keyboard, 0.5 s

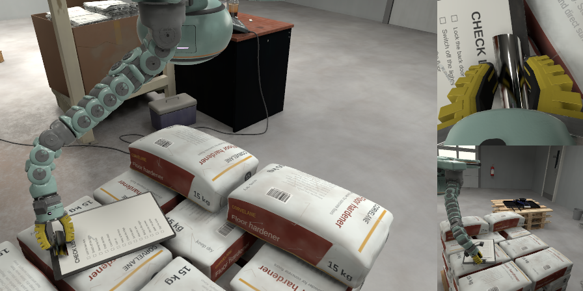R -427 721 693, 26 83 -49, -88 0 -47, 32. Camera 1412, 0 52 85, 100 0 0

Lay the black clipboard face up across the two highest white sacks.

> d1 r5 x31
